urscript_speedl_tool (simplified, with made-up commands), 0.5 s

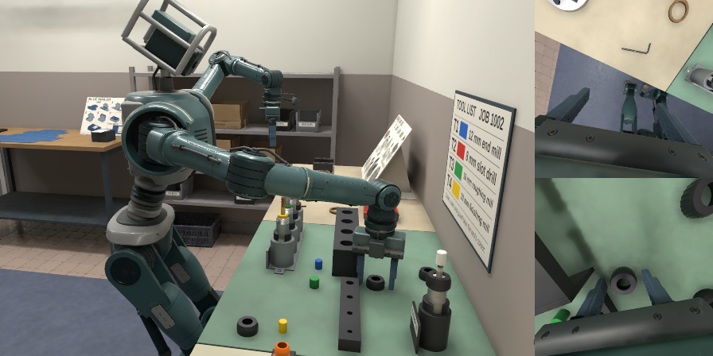R 251 497 883, 0 100 0, 94 0 -35, 59. L 17 282 1491, 0 100 0, 3 0 -100, 110. Base. Camera 512, 0 27 96, 100 0 0

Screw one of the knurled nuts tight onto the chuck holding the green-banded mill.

right: speedl(in_tool([0.000, 0.000, 0.001, 0.00, 0.00, 0.00]), a=5)
right: rq_move(183)
left: speedl(in_tool([0.000, 0.000, 0.000, 0.00, 0.00, 0.00]), a=5)
left: rq_move(0)
set_base([0.000, 0.000, 0.000])
